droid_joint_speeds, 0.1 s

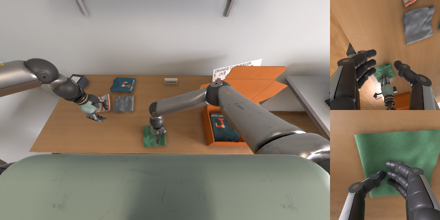R joints 67 0 -115 86 -63 -21 78, 363 48 842, 0 0 -100, -13 99 0, 1, tips 0 -7 142, 23 11 145, 0 12 145, -23 11 145. L joints 112 75 -124 125 -69 -3 -62, 414 351 1073, 8 -9 -99, 94 -33 11, 39, tips 0 29 145, 23 -27 147, 0 -27 147, -23 -27 147. Torso joints 910. Base. Head 0 60. Camera 121 3 1619, 49 0 -87, 0 -100 0

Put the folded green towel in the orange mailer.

[0.02, 0.00, 0.02, 0.02, -0.03, 0.00, 0.02, 0.99, 0.000, 0.010, -0.001, 0.000, 0.000, 0.000, 0.000, 0.000, 0.000, 0.000, 0.000, 0.000, 0.00, 0.00, 0.00, 0.00, 0.00, 0.00, 0.01, 0.69, 0.000, 0.000, 0.000, 0.000, 0.000, 0.000, 0.000, 0.000, 0.000, 0.000, 0.000, 0.000, 0.000, 0.000, 0.000, 0.00, 0.00, 0.00]
